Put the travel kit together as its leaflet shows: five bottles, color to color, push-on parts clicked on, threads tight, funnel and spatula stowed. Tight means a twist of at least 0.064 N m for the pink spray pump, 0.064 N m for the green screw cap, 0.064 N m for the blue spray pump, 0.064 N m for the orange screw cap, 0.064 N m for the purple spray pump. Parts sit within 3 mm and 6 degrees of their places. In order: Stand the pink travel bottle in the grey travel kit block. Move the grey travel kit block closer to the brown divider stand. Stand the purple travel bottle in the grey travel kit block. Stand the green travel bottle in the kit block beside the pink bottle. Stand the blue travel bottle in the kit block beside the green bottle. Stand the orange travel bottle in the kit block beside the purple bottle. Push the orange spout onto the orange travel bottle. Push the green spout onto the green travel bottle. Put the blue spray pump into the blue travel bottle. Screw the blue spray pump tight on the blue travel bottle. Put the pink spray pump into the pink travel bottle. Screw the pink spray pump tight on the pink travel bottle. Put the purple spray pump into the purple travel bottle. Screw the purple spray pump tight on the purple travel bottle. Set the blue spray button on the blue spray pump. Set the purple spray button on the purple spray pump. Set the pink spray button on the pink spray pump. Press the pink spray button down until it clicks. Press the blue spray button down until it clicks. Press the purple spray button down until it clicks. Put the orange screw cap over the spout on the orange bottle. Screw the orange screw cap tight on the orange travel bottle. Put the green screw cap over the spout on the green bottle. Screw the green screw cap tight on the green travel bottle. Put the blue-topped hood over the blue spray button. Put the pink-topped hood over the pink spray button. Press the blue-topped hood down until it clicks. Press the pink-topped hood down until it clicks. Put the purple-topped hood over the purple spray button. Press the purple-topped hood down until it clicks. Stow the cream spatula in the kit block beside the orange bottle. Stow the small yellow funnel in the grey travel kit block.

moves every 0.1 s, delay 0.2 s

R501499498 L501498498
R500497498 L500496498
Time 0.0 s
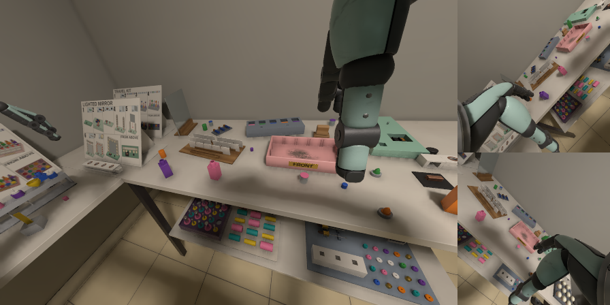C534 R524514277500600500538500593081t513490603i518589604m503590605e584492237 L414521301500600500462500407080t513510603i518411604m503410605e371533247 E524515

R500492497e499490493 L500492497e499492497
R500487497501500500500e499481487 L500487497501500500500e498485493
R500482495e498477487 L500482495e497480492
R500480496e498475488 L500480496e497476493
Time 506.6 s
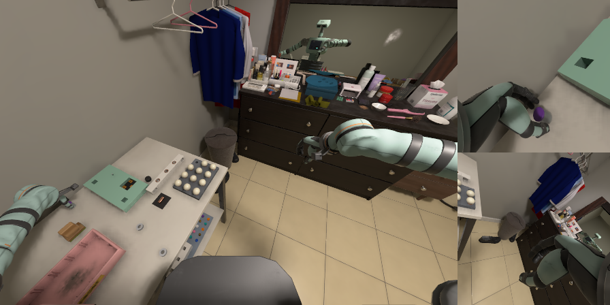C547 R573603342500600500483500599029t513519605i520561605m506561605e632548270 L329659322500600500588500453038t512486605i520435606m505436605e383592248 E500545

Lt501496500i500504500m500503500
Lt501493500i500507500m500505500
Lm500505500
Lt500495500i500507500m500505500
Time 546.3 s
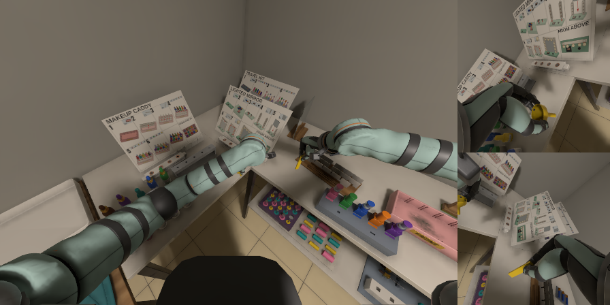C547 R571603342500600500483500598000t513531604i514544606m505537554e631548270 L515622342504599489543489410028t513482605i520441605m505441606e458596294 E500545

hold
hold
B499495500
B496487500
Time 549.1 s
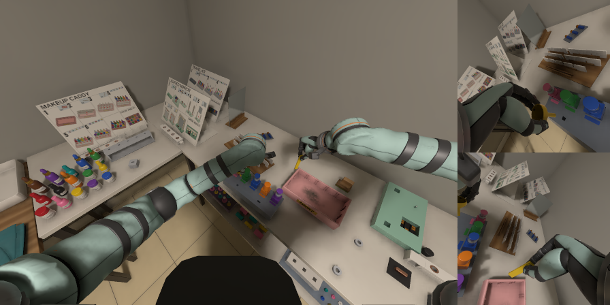C547 R571603342500600500482500598000t513531604i514544606m505537554e631549271 L515622342504599489543488410028t513482605i520441605m505441606e458596293 E500545

hold
L500508499
L498519500
L496528501
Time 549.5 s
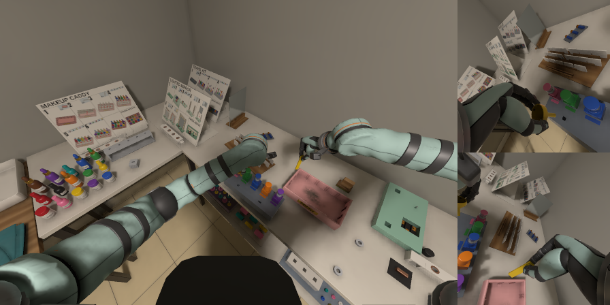C547 R571603342500600500483500598000t513531604i514544606m505537554e631548270 L515623342503599489543488410028t513482605i520441605m505441606e458597294 E500545

L496532501500499500500
R498498499 L497527500
L499518499
L499508499
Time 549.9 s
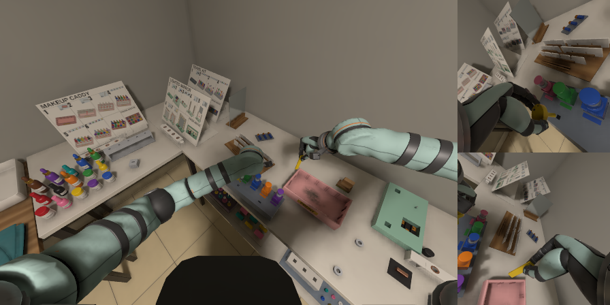C547 R571603342500600500482500598000t513531604i514544606m505537554e631548270 L515635342503599489544488411028t513482605i520441605m505441606e457598293 E500545

L499501499
L499499499t499493499
hold
hold
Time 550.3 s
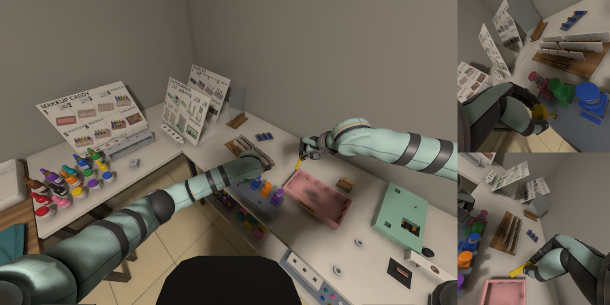C547 R571603342500600500482500598000t513531604i514544606m505537554e631548270 L515639342503599489544488411028t513482605i520441605m505441606e456598292 E500545

hold
hold
L497501499501502498500
L494503500502503495500
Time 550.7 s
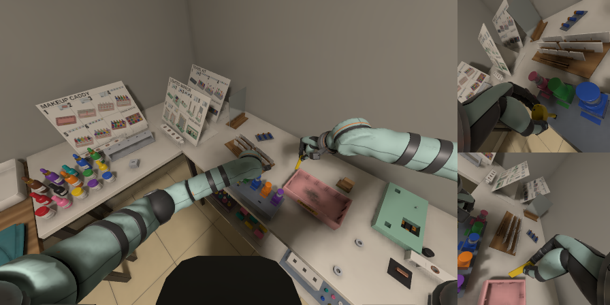C547 R571603342500600500482500598000t513531604i514544606m505537554e631548270 L515639342503599489544488411028t512482605i520441605m505441606e456598292 E500545

L494504499e488500502
L496503499
L497503499
L497503499
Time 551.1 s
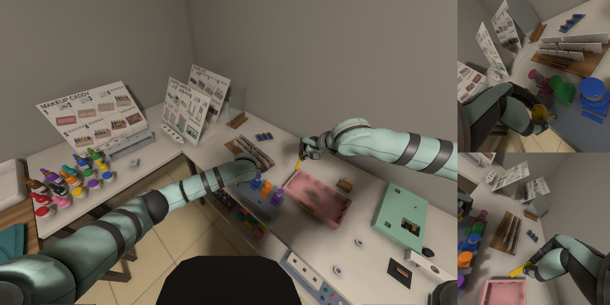C547 R571603342500600500482500598000t513531604i514544606m505537554e631548270 L513641342507599490541488409028t512482605i520441605m505441606e452599293 E500545

L497502499
L497502499
L498501499
L499501499
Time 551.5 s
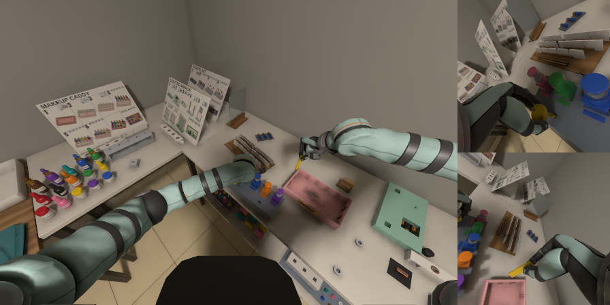C547 R571603342500600500483500598000t513531604i514544606m505537554e631548270 L512643342507599490541488409028t512482605i520441605m505441606e451599292 E500545

hold
Lt501492499i500503499
hold
hold
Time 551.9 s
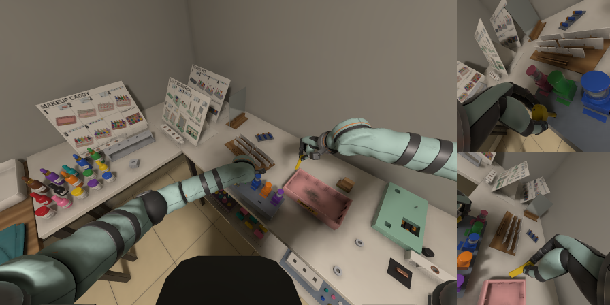C547 R571603342500600500482500598000t513531604i514544606m505537554e631548270 L512644343507599490541488409028t512482605i520441605m505441606e451599292 E500545

hold
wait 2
L502498499500500504500
L504498499500500509500
L506499499500499511500
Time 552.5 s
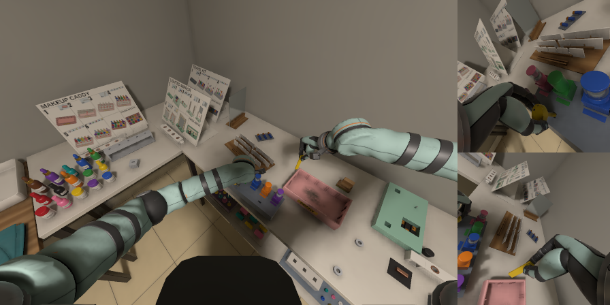C547 R571603342500600500482500598000t513531604i514544606m505537554e631548270 L512644342507599490541488409028t513482605i520441605m505441606e451599292 E500545

L506499499500499511500
L506498499500499511500e523487504
L505499499500499510500e521484507
L502502499500500507500e515488505
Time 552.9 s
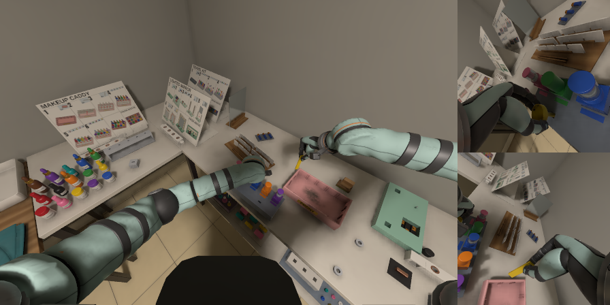C547 R571603342500600500483500598000t513531604i514544606m505537554e631548270 L515644342490599489543495410028t513482605i520441605m505441606e462595293 E500545

L500506499500500504500
L500508499e505494502
L499508499t501494499i499502500m500503499e502494503
Lt500498500i500501500m500501500
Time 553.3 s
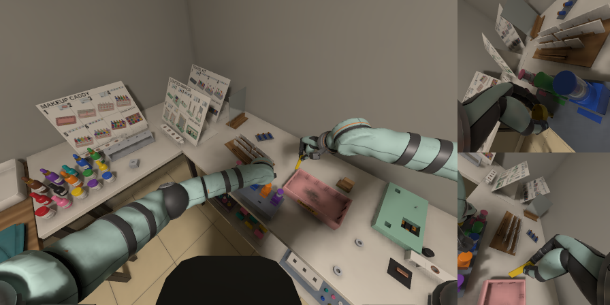C547 R571603342500600500482500598000t513531604i514544606m505537554e631548270 L515646343481598489544499410028t513482605i520441605m505441606e466592294 E500545

L499500499t500501500i500499500m500499500
Lt500501500i500499500m500499500
Lt500502500i500498500m500498500
Lt500502500i500497500m500497500
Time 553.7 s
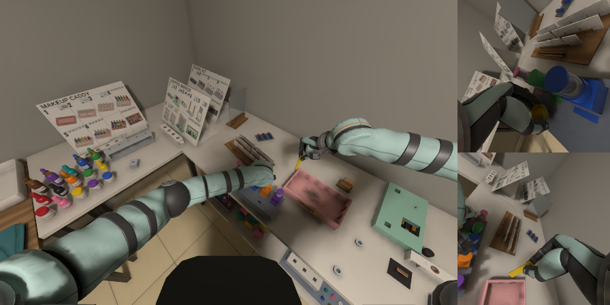C547 R571603342500600500482500598000t513531604i514544606m505537554e631548270 L516649343481598489544499410029t513483605i520441605m505440606e467591295 E500545

Lt500505500i500494500m500494500
hold
Lm500496499
hold
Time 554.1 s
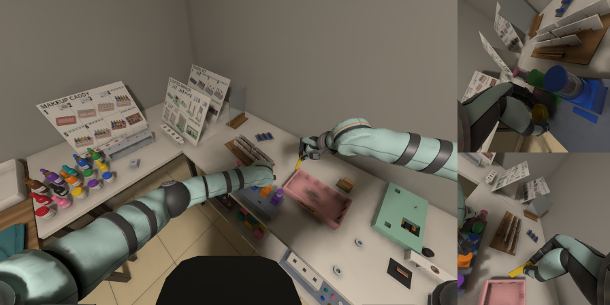C547 R571603342500600500482500598000t513531604i514544606m505537554e631548270 L516649343481598489544499410035t513485605i520437605m505437606e467591295 E500545

hold
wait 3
R495501497499493500500 L499488499e497494505
R491504495498486500500 L497478499500501499500e491490510
R489505494498484500500 L487474499500504498500e476494512
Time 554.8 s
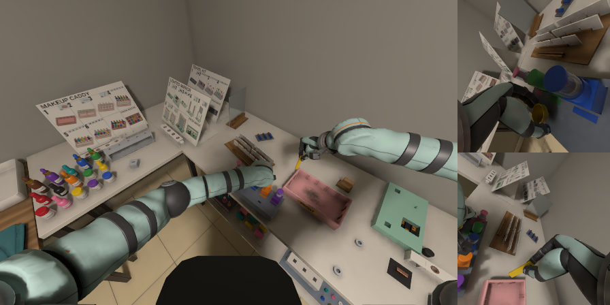C547 R571603342500600500482500598000t513531604i514544606m505537554e631548270 L516649343481598489544499410042t513488605i520434605m505433605e467591295 E500545

R488505494497483500500 L475472498501508497500e459499511
R488505493497482500500 L461476498501512496500e443502507
R488505493498482500500 L451479498501515495500e433502501
R488506493497482500500 L447481498502517495500
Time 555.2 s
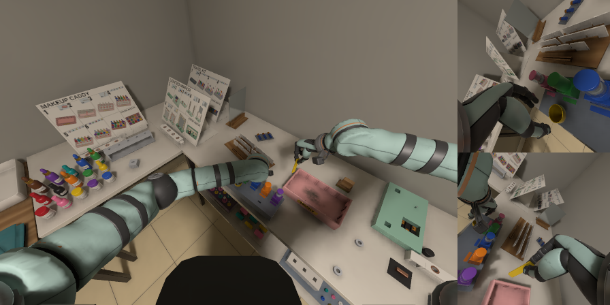C547 R567606340500600496460504591000t513531604i514544606m505537554e630550271 L510638343483598492538499407042t513488605i520434605m505433605e455589300 E500545

R488506493497482500500 L447481498502517495500
R489505494498483500500 L448481498500517494500
R489505494497483500500 L449481499500517494500
R489506494497482500500 L453483499500516495500
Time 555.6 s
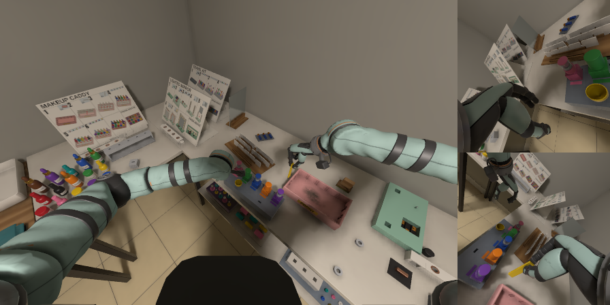C547 R562609337502600492436507576000t513531604i514544606m505537554e630552273 L489630342490599498514500401042t513488605i520434605m505433605e425587298 E500545

R489506494498482500500 L458485499500514495500
R489506493497482500500t500508497 L468487499500510496500
R489505493497482500500 L479491499500507498500
R489505494498482500500 L489495499500504499500
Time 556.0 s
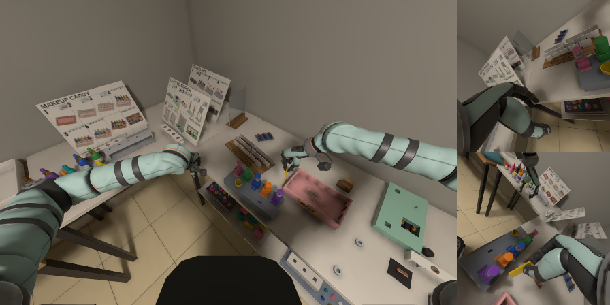C547 R557613334505599489416510553000t513531604i514544606m505537554e627556278 L467622342499600500487500401042t513488605i520434605m505433605e395577286 E500545

R489506494498482499500
R489506494498483498500
R489506493498483498500
R489506493498482498500
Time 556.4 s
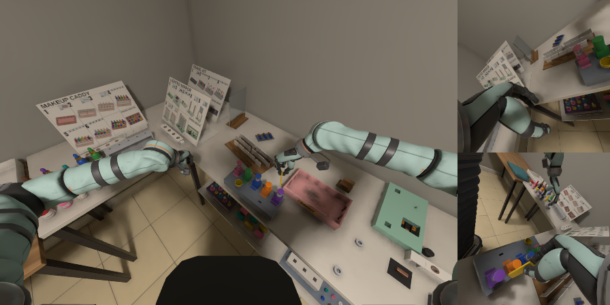C547 R552616332509599487405513527000t512531604i514544606m505537554e622560284 L463620342500600500482500402042t513488605i520434605m505433605e392575284 E500545

R489506493499482497500
R488505493499483497500
R488505493499483498500
R489506493499482498500
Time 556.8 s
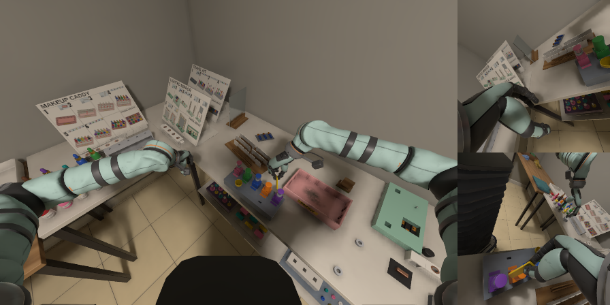C547 R548619329515598488401516503000t512531604i514544606m505537554e618562288 L463621342500600500482500402042t513488605i520434605m505433605e393575284 E500545

R489506493499482497500
R489506493499482497500
R489506492499482498500
R489505492499483497500
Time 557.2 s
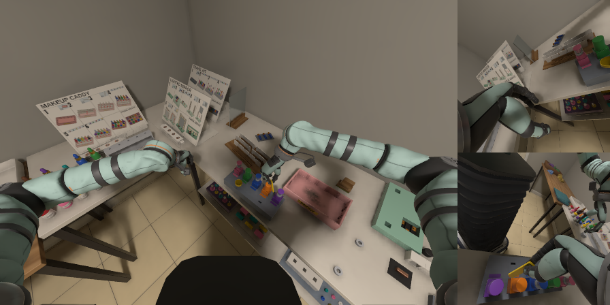C547 R543622327522597491405519476000t512531604i514544606m505537554e611565293 L463621342500600500482500402042t513488605i520434605m505433605e393575284 E500545

R489505493499483497500
R489506493499482498500
R489507493499482498500
R490510493499484498500
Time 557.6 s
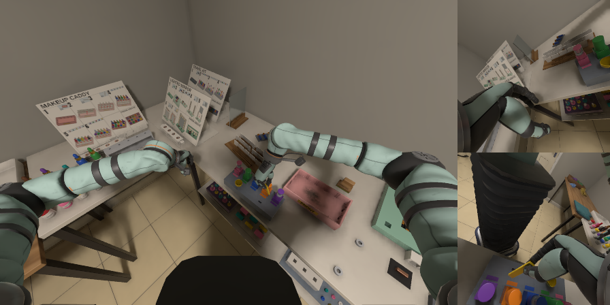C547 R539625324528596496416522451000t512531604i514544606m505537554e603567298 L463621342500600500482500402042t513488605i520434605m505433605e393575284 E500545

R492514494499486498500t502508498
R495515496500491498500
R498514497
R500508498
